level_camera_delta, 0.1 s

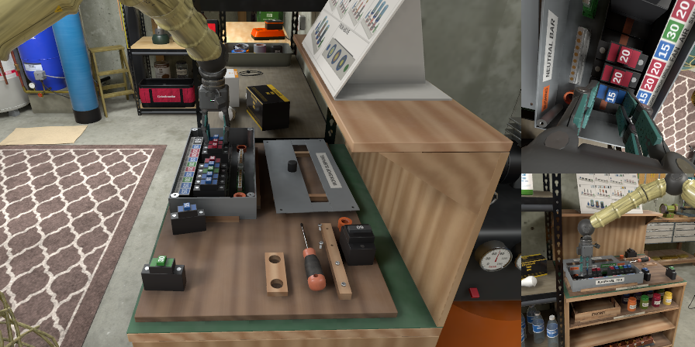R -126 467 1024, 0 100 -1, -100 0 -3, 41. Camera 558, 0 50 86, 100 -1 0

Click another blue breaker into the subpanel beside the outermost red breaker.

R500517499500500501489
